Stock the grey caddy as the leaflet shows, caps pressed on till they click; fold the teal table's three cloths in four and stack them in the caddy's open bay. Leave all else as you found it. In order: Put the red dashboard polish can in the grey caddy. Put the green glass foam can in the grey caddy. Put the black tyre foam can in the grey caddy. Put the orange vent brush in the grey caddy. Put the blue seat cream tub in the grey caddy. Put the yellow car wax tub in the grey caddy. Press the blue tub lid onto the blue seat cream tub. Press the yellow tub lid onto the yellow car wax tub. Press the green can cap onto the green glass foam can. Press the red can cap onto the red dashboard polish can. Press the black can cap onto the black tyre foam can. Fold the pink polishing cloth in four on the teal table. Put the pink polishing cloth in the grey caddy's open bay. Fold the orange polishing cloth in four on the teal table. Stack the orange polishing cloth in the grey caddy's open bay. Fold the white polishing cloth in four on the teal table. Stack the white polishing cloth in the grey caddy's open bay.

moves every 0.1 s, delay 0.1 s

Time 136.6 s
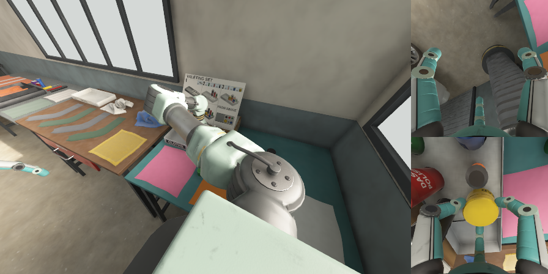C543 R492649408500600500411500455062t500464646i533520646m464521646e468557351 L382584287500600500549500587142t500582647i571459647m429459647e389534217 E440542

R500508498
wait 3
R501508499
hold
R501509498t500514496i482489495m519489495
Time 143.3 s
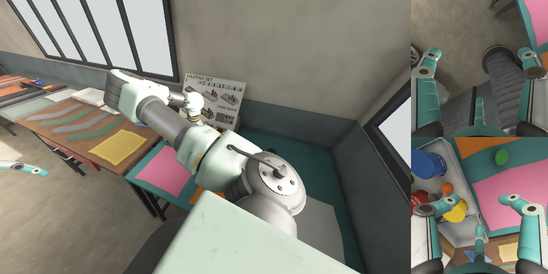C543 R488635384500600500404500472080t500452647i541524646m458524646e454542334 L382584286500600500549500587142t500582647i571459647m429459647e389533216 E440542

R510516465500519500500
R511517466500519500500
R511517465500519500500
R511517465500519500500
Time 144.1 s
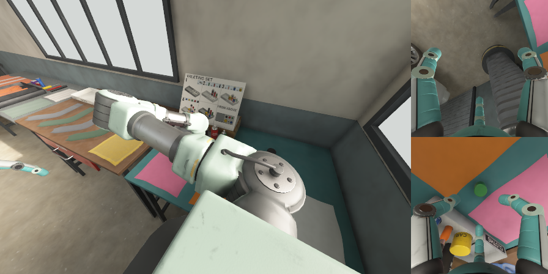C543 R494646363500600500401500514080t500452647i541524646m458524646e447550327 L382584286500600500549500587142t500582647i571459647m429459647e389533216 E440542

R504522488
R502518494
R501512497
hold
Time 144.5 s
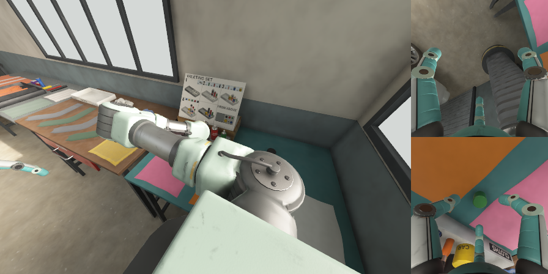C543 R495653360500600500402500519080t500452647i541524646m458524646e446558325 L382584286500600500549500587142t500582647i571459647m429459647e389533216 E440542

R501501499500500500500
hold
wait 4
R500498500e500497500
hold
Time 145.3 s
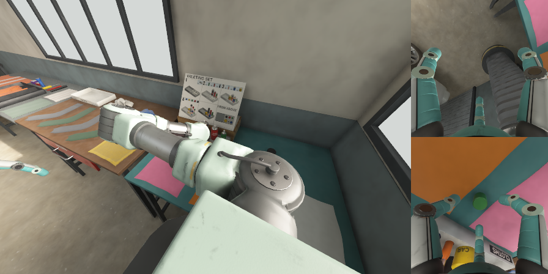C543 R495654359500600500402500519080t500452647i541524646m458524646e446559325 L382584286500600500549500587142t500582647i571459647m429459647e389533216 E440542

hold
hold
hold
R501502499t500508500i493496501m508496501
R501505499t500512500i490494501m511494501
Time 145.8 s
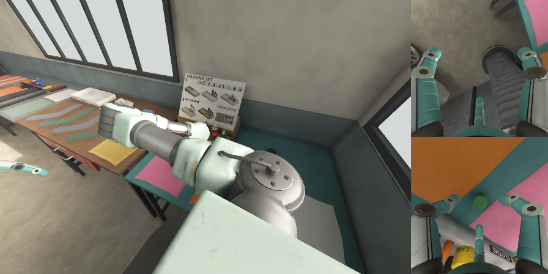C543 R495654360500600500402500519079t500452647i541524646m458524646e446559326 L382584286500600500549500587142t500582647i571459647m429459647e389533216 E440542

R501510499t500512499i490494500m511494500
R500514499t500503499i497498499m503499499
R500516499t500508498i491495497m509495497
R500517499t500501500i498499500m502499500
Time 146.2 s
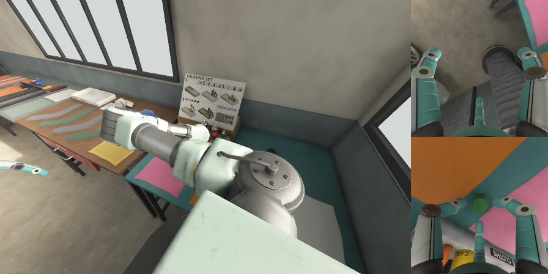C543 R495658360500600500402500519057t500464646i532518646m468518646e447561326 L382584286500600500549500587142t500582647i571459647m429459647e389534216 E440542

R500515499t500507499i492495498m509495498
R500513499t500500501i501501501m499500501
R500510500t500504499i495498499m505497499
R500507500t500498501i503502502m497502502
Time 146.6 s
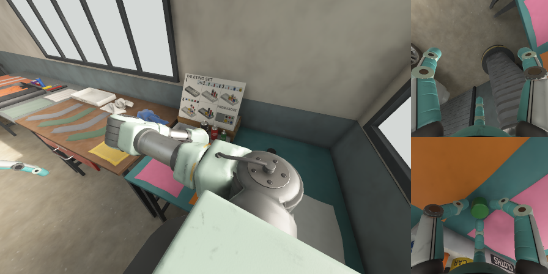C543 R495663360500600500402500519045t500469646i526515645m474515645e447567326 L382584286500600500549500587142t500582647i571459647m429459647e389533216 E440542

R501503499
Rm497502501
hold
hold
R501499499t500505500i495497500m505497500
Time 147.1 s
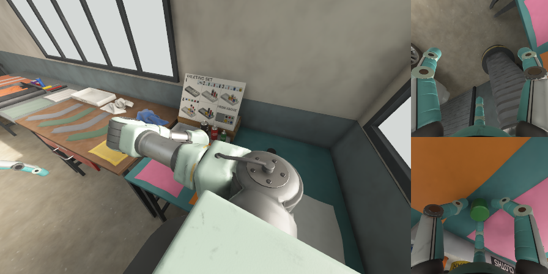C543 R495665360500600500402500519050t500467647i528517647m472516647e447569326 L382584286500600500549500587142t500582647i571459647m429459647e389533216 E440542

Rm504497500
Rt500505500i495497500m504497500
Rt500505500i495497500m505497500
Rt500505500i495497500
